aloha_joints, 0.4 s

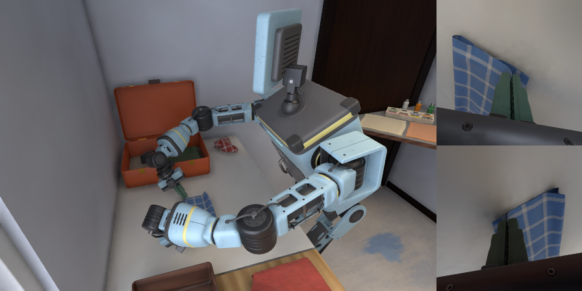R joints 116 20 -104 62 121 -87 -49, 540 -120 28, -45 22 -87, -89 1 46, 2. L joints 109 20 -91 57 111 -95 -51, 553 130 29, -46 -21 -86, 89 0 -47, 1. Torso joints 369. Base. Camera 583 745 773, -20 -84 -50, -97 26 -3
[1.907, 0.341, -1.586, 0.987, 1.932, -1.662, -0.882, 0.01, 2.016, 0.351, -1.815, 1.077, 2.117, -1.524, -0.862, 0.01, 0.369, 0.000, 0.000, 0.000]

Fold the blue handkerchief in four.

[1.904, 0.314, -1.585, 0.929, 1.926, -1.672, -0.912, 0.00, 2.008, 0.340, -1.814, 1.049, 2.114, -1.530, -0.876, 0.00, 0.369, 0.000, 0.000, 0.000]
